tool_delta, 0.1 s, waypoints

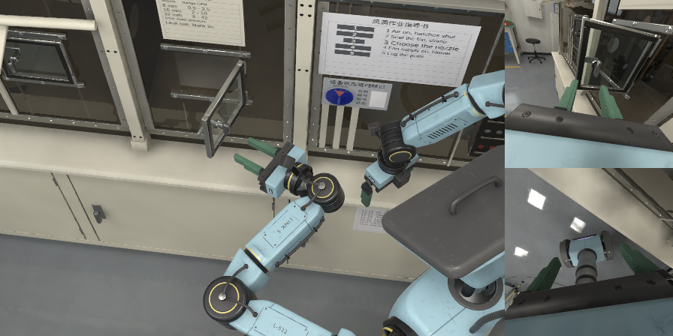R 257 1727 844, 0 100 0, 80 0 60, 110. L -56 1610 876, -80 16 58, 59 4 81, 40. Camera 2707, -2 89 46, 100 3 0

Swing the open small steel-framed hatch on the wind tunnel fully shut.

R500500500 L519510507514516497500
